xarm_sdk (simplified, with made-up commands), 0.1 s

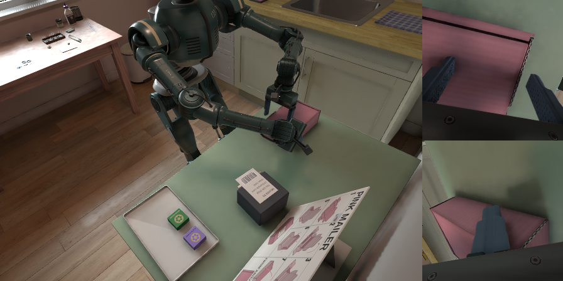R 603 15 43, -1 71 -70, 2 -70 -71, 0. L 489 24 77, 2 -13 -99, -100 -1 -2, 91. Base. Camera 915 -695 783, -53 46 -71, 70 71 -7
right.set_servo_cartesian([602.8, 14.9, 43.3, -134.4, -0.3, 1.1])
right.set_gripper_position(0)
left.set_servo_cartesian([489.3, 24.3, 77.2, -179.1, -7.8, -89.7])
left.set_gripper_position(700)
base.move(0.0, 0.0, 0.0)

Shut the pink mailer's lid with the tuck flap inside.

right.set_servo_cartesian([603.0, 14.9, 43.1, -134.4, -0.3, 1.1])
left.set_servo_cartesian([487.1, 24.5, 73.5, -180.0, -7.7, -89.7])
left.set_gripper_position(699)
base.move(0.0, -0.1, 0.0)
